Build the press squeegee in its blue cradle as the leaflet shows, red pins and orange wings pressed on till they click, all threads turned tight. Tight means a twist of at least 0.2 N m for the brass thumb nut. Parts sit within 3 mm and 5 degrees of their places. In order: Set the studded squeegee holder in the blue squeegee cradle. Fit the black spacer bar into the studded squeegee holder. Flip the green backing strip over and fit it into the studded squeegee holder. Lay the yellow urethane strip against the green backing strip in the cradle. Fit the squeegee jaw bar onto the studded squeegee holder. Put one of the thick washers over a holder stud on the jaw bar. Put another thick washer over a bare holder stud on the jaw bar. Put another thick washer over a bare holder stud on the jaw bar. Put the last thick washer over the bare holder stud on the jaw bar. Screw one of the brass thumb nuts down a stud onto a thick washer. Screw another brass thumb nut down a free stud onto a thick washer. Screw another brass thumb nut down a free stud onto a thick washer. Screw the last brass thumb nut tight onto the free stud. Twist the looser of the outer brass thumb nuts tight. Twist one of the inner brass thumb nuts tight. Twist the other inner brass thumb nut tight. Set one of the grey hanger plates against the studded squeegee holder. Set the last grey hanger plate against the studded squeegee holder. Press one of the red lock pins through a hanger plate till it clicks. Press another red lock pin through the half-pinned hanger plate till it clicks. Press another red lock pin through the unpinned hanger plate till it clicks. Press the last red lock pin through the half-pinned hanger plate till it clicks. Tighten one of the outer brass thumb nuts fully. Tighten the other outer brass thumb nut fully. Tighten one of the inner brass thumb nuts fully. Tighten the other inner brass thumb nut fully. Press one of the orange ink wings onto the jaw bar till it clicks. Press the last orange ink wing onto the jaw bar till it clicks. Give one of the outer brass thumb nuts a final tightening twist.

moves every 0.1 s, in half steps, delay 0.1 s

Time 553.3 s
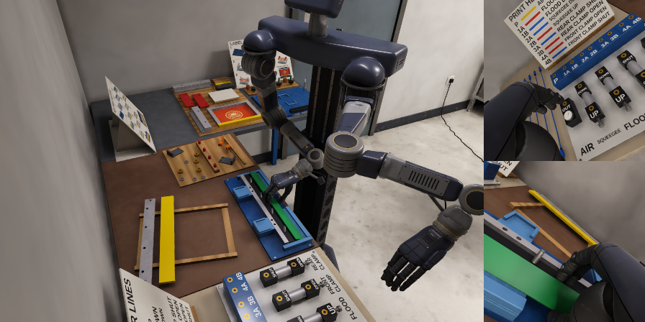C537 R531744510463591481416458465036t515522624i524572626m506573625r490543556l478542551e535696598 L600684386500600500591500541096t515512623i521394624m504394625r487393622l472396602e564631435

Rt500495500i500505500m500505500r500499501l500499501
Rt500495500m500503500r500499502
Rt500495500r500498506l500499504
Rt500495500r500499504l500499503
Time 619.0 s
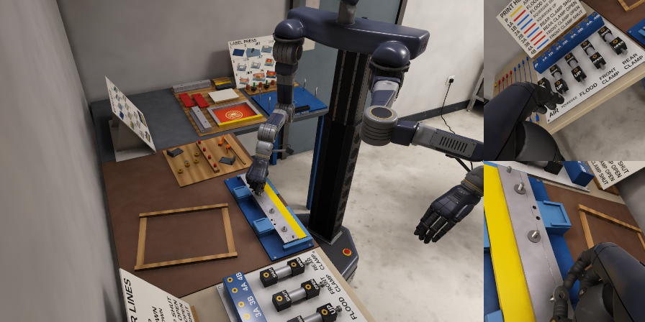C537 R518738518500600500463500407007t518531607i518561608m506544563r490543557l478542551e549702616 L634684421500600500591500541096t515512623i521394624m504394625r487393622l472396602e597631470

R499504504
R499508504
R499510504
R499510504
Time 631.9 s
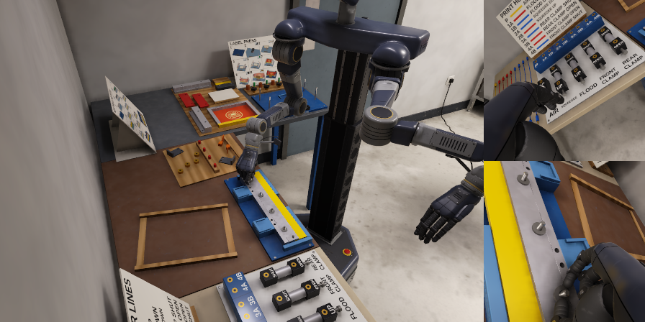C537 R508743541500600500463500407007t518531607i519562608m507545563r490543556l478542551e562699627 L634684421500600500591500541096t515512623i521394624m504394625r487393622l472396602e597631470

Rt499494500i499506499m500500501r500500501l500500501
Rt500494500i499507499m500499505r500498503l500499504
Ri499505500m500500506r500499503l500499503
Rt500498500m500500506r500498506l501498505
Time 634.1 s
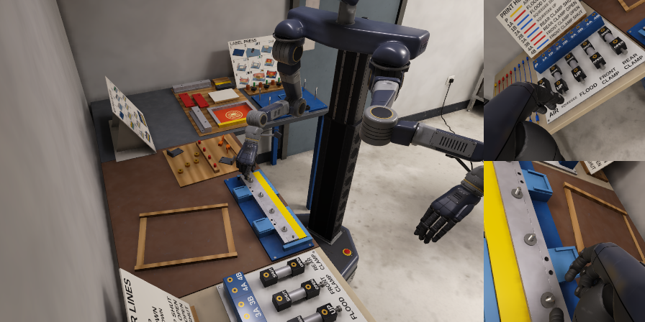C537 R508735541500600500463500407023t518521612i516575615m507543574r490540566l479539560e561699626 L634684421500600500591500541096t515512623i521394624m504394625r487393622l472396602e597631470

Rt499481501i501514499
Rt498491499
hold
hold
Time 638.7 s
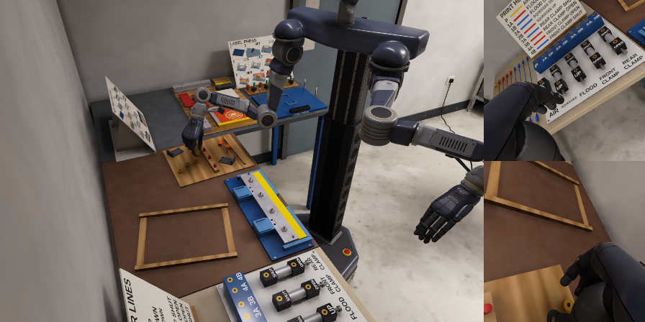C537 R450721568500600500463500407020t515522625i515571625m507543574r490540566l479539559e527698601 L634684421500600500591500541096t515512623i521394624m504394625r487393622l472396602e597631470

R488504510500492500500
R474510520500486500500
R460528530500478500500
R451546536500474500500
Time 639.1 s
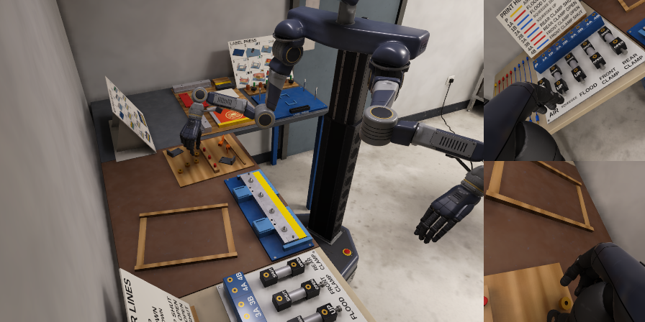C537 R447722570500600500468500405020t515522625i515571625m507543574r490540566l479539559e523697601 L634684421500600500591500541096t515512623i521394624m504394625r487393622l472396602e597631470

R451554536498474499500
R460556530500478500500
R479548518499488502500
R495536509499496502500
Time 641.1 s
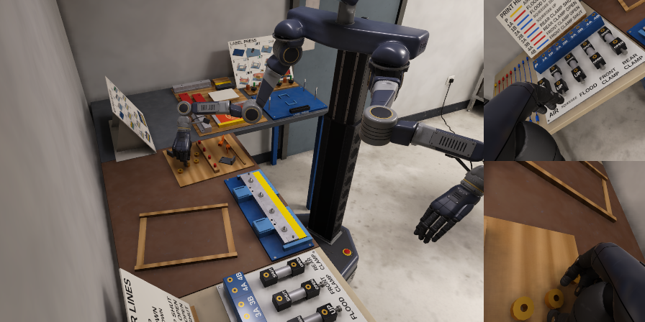C537 R436743577500600501488501401020t515522625i515571625m507543574r490540566l479539559e511692603 L634684422500600500591500541096t515512623i521394624m504394625r487393622l472396602e597631470

R501518503
R501510503
hold
hold
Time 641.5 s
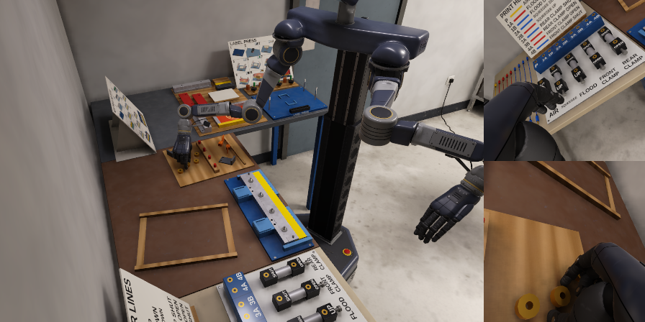C537 R436747578500600501488501401020t515522625i515571625m507543574r490540566l479539559e511692603 L634684422500600500591500541096t515512623i521394624m504394625r487393622l472396602e597631470

Rt501506500i500496500
Rt501507500
Rt500507500i500495500
Rt500505500i500495500
Rt500504500i500495500
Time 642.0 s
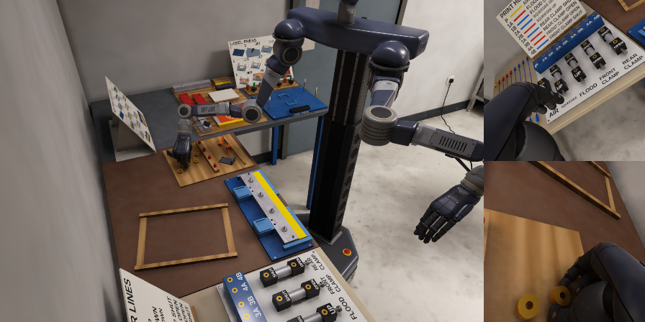C537 R436747578500600501488501401011t515529625i515567625m507543574r490540566l479539559e511692603 L634684422500600500591500541096t515512623i521394624m504394625r487393622l472396602e597631470

Rt500502499i500498499
Rt500506498i501494498m500500499r500500499l500500499
Rt501510497i502490497m500500497r500500497l500500497
Rt501511497
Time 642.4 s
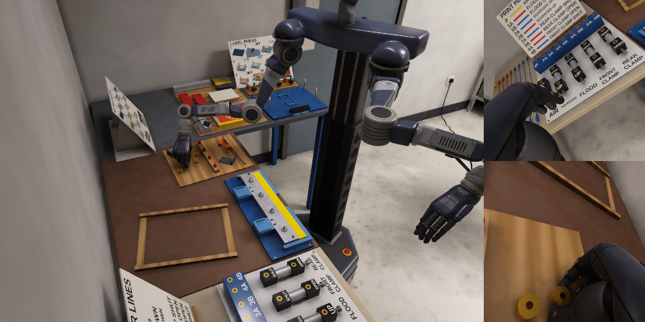C537 R436747578500600501488501401009t515530624i515566625m507543573r490540565l479539559e511692603 L634684422500600500591500541096t515512623i521394624m504394625r487393622l472396602e597631470

Ri501489497m500500497r500500497
Rm500500497r500500497l501500498
Rm500500497l501501498
Rm500500497r500500497l501501498
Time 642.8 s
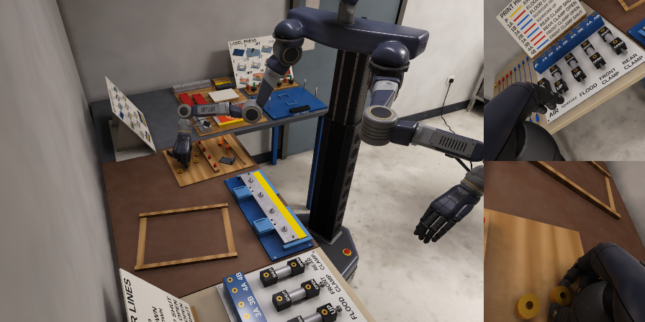C537 R436747578500600501488501401008t516531624i515565625m507543569r490540562l479539556e511692603 L634684422500600500591500541096t515512623i521394624m504394625r487393622l472396602e597631470

R500496500m500500497r500500497l500500498
R500482500
R505466498t500511497m500500497r500501498l500500498
R521460482
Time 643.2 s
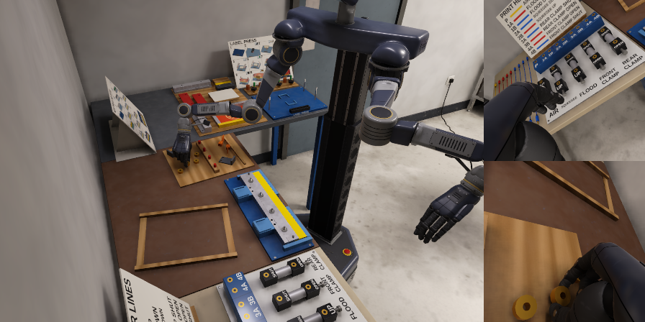C537 R436744577500600501488501401008t516531624i515565625m507543566r491540559l479540553e511692603 L633684422500600500591500541096t515512623i521394624m504394625r487393622l472396602e597631470

R539460463500502500500
R558464444500504500500m500501498r499501499l500501499
R572468428498506499500
R579472420498506499500
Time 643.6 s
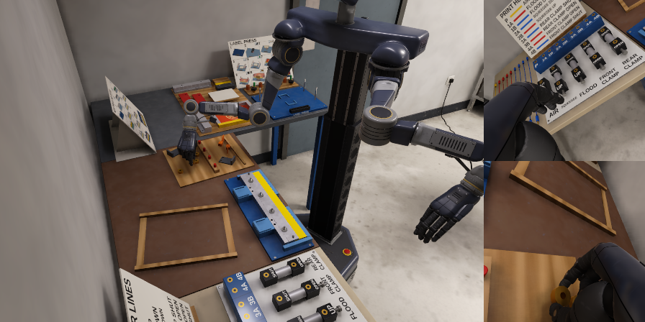C537 R446736568499600501486501401009t515531624i515565625m507544563r490541557l479541552e519696601 L634684422500600500591500541096t515512623i521394624m504394625r487393622l472396602e597631470

R580474418500506500500m500501500r500501499l500501499
R582478419500506500500
R583480417498506499500
R583482417499506497500
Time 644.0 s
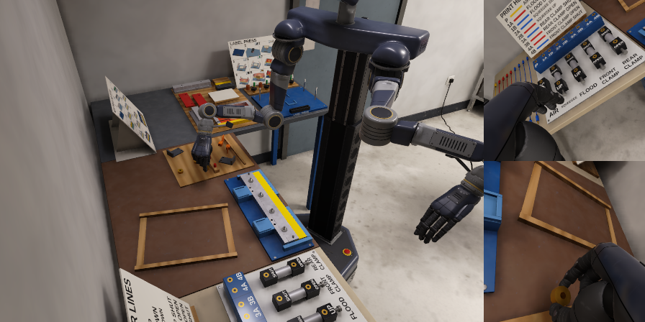C537 R464731549499600501481501402009t515531624i515565625m507545563r490542556l478542551e533700602 L634684421500600500591500542096t515512623i521394624m504394625r487393622l472396602e597631470

R583484417499506497500
R583486417498506499500
R583486417500506500500
R583488417500506500500
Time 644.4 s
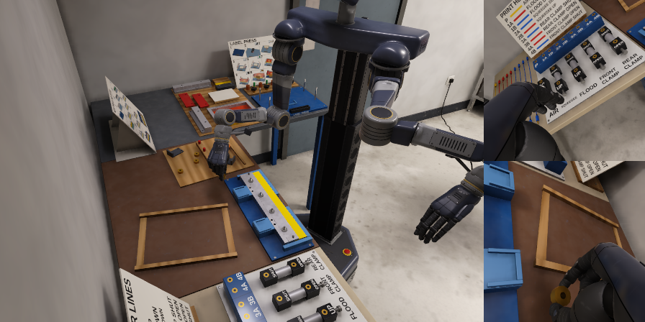C537 R480728532500600500477500403009t515531624i515565625m507545563r490542556l478542551e540701604 L634684421500600500591500541096t515512623i521394624m504394625r487393622l472396602e597631470

R581490416498506499500
R580490418498506499500
R582492419498508499500
R583494417498508499500
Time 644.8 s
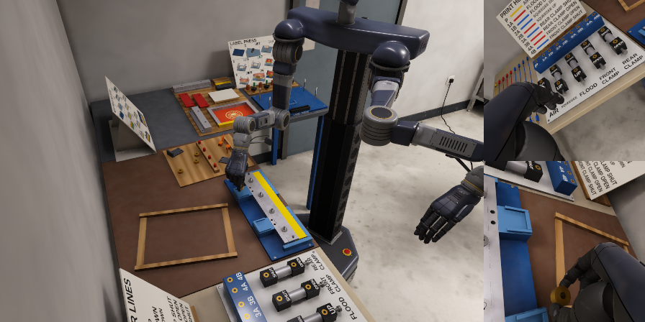C537 R500725511500600500472500404009t515531624i515565625m507545563r490542556l478542551e540701601 L634684421500600500591500541096t515512623i521394624m504394625r487393622l472396602e597631470

R583494417500506500500
R583496417500506500500
R583500417498506499500
R582504419498506499500
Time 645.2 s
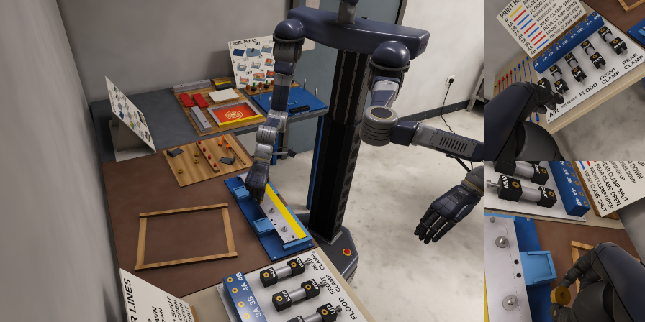C537 R517725494500600501468501405009t515531624i515565625m507545563r490542556l478542551e538699591 L634684421500600500591500541096t515512623i521394624m504394625r487393622l472396602e597631470

R579508422498506499500
R569514431498506499500
R556522445
R532530471498502499500
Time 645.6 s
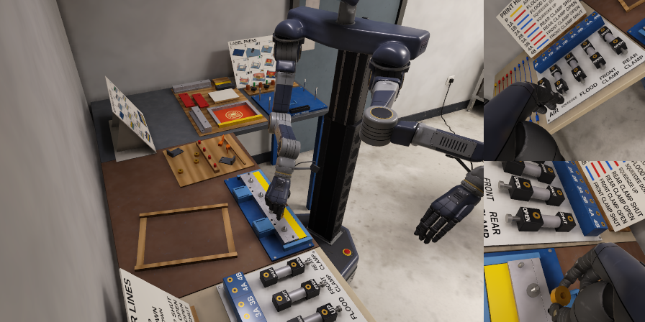C537 R535728475500600500464500407009t515531624i515565625m507545563r490542556l478542551e539694578 L634684421500600500591500541096t515512623i521394624m504394625r487393622l472396602e597631470

R511532493
R501520503
hold
hold
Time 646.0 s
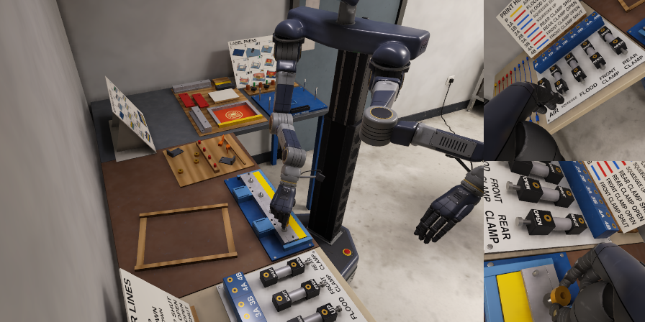C537 R538733472500600500463500407009t515531624i515565625m507545563r490542556l478542551e541692575 L634684421500600500591500541096t515512623i521394624m504394625r487393622l472396602e597631470

hold
hold
hold
hold
hold
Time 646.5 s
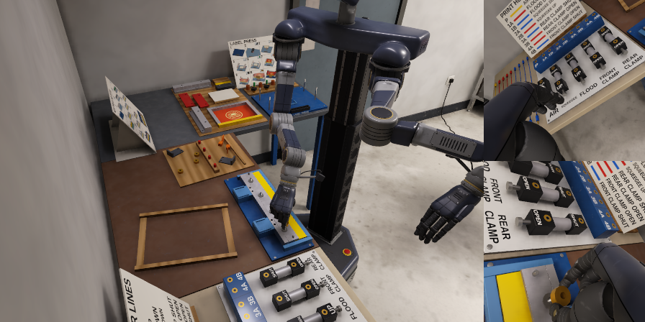C537 R538733472500600500463500407009t515531624i515565625m507545563r490542556l478542551e541692575 L634684421500600500591500542096t515512623i521394624m504394625r487393622l472396602e597631470

R499498504
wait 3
R501502503
R501508503
R501510504
R499510504
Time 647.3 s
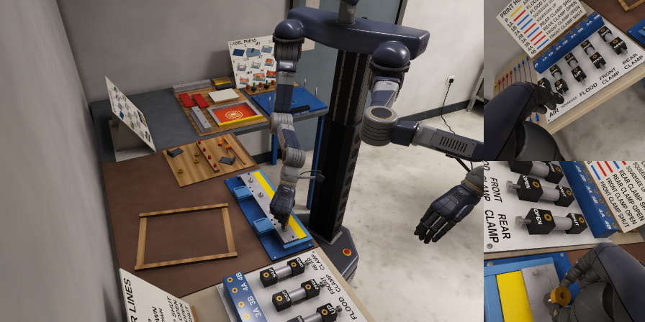C537 R538734472500600500463500407009t515531624i515565625m507545563r490542556l478542551e541692575 L634684421500600500591500541096t515512623i521394624m504394625r487393622l472396602e597631470

R499510502
R499508502
R501504503
R501502504
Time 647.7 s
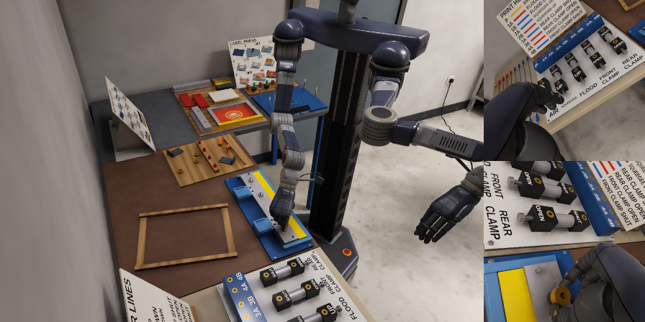C537 R538737472500600500463500407009t515531624i515565625m507545563r490542556l478542551e541693576 L634684421500600500591500541096t515512623i521394624m504394625r487393622l472396602e597631470

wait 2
Rt500509498i502491498r500501499
Rt500504499i501496499r500501500
Rt500499500i500501500r500499500
Rt500498500i500502500r500499500
Rt500497500i500503500
Rt500497500
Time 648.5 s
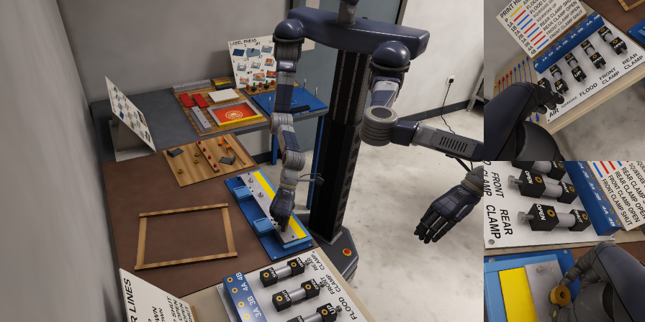C537 R538737472500600500463500407012t515530624i515567625m507545563r490542556l478542551e541693576 L634684421500600500591500541096t515512623i521394624m504394625r487393622l472396602e597631470

hold
Rt500497500i499500500m500499505r500499502l500498504
R500498500m500499506r500499506l500499503
R503498486t500498500m499500506r500499505l501498506
R508498471m499501504
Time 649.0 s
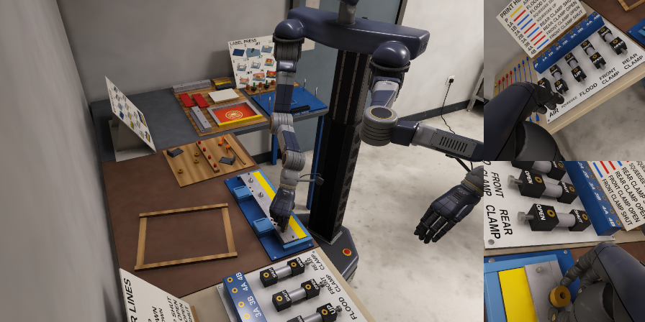C537 R538737472500600500463500407016t515525624i514569625m507544568r490540560l478540554e541693576 L634684421500600500591500541096t515512623i521394624m504394625r487393622l472396602e597631470

R503496463i501500500m499501503r500501504l500500503
R491496465m500500502l500500502
R476496472t499506499m500500502r500500502
R462498482t497509499r500499501
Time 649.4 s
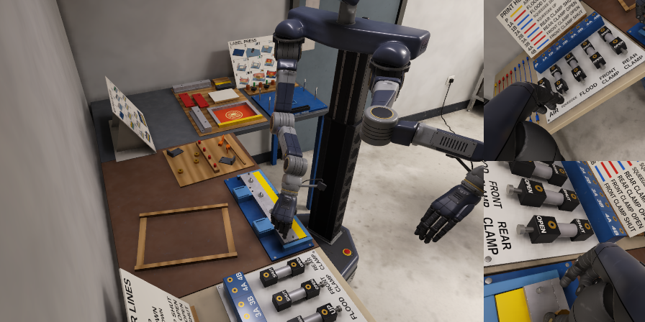C537 R538737464500600500463500407024t519518625i515570625m506545571r490541564l478540558e541688568 L634684421500600500591500542096t515512623i521394624m504394625r487393622l472396602e597631470

R460498505t494509499m500500502r500499501l500500501
R467500533t492505499
R486502546t493500500m500499501
R506502543t496496500m500499501
